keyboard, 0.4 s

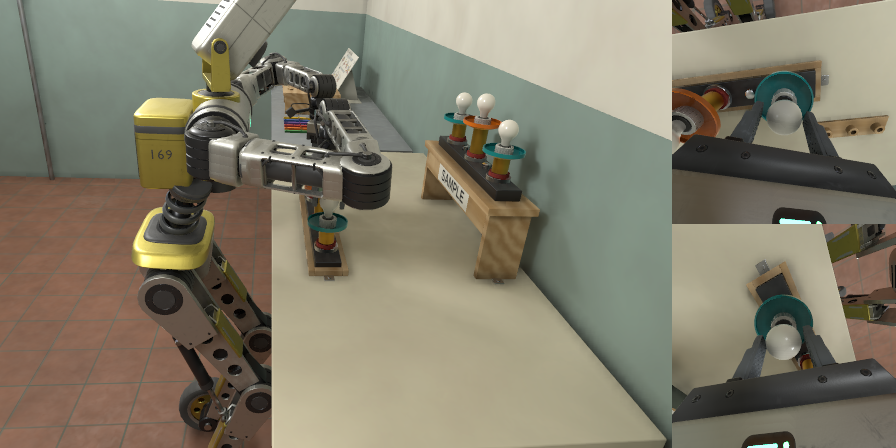R 15 468 1098, 0 100 0, -99 0 12, 52. L -18 468 1395, 0 100 0, 24 0 97, 56. Base. Camera 618, 3 43 90, 100 -7 0

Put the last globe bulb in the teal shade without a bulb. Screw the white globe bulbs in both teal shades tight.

R> e12 x15 L> q46
